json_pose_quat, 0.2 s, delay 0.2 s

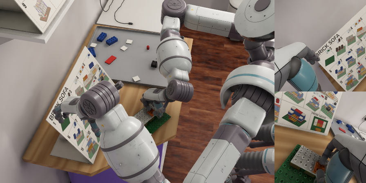R 477 248 41, 1 0 -100, 96 -29 1, 8, tips 25 36 133, 27 74 135, 9 55 83. L 578 605 303, 0 0 -100, -100 0 0, 119, tips 21 14 152, 30 -130 154, 6 -130 154. Base. Camera 107 1064 1183, 32 -58 -75, -87 -49 1
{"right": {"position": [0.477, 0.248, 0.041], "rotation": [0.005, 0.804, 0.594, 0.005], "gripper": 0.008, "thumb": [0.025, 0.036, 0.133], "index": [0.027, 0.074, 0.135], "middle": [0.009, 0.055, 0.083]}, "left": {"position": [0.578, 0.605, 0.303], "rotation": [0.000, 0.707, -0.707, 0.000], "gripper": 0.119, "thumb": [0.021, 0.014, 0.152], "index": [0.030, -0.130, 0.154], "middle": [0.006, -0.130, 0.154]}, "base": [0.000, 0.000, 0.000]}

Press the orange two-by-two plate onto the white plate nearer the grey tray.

{"right": {"position": [0.476, 0.248, 0.026], "gripper": 0.000, "thumb": [0.025, 0.040, 0.132], "index": [0.028, 0.068, 0.133], "middle": [0.009, 0.055, 0.081]}, "left": {"position": [0.579, 0.605, 0.302]}}
